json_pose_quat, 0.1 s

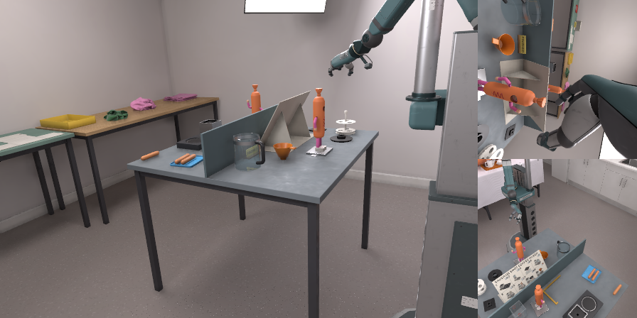R 421 517 395, 75 18 -64, -22 98 1, 40, tips 15 9 125, 15 85 126, 6 44 75. Base. Camera -1156 149 536, 82 48 -31, 48 -87 -7
{"arm": {"position": [0.421, 0.517, 0.395], "rotation": [0.423, -0.096, 0.899, 0.052], "gripper": 0.040, "thumb": [0.015, 0.009, 0.125], "index": [0.015, 0.085, 0.126], "middle": [0.006, 0.044, 0.075]}, "base": [0.000, 0.000, 0.000]}

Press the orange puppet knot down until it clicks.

{"done": true}
